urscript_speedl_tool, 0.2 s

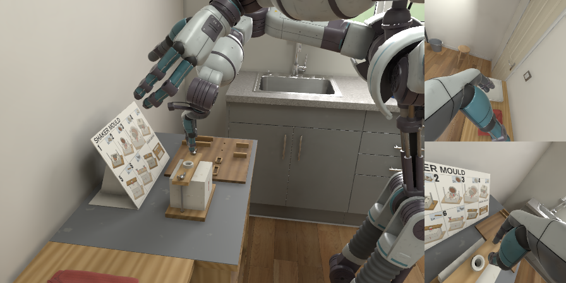R -71 568 1246, 0 100 0, -19 0 98, 13, tips 22 34 153, 23 81 154, 9 55 93. L -115 181 719, -76 62 20, 1 -30 96, 119, tips 21 14 152, 30 -130 154, 6 -130 154. Base. Camera 787, 0 41 91, 100 -1 0

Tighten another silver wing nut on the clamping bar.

speedl(in_tool([-0.076, 0.191, 0.042, 0.01, 0.02, -0.17]), a=5) # right
rq_move(225) # right
set_thumb([0.000, 0.000, 0.000]) # right
set_index([0.000, 0.000, 0.000]) # right
set_middle([0.000, 0.000, 0.000]) # right
speedl(in_tool([0.000, 0.000, 0.000, 0.00, 0.00, 0.00]), a=5) # left
rq_move(0) # left
set_thumb([0.000, 0.000, 0.000]) # left
set_index([0.000, 0.000, 0.000]) # left
set_middle([0.000, 0.000, 0.000]) # left
set_base([0.000, 0.000, 0.00])
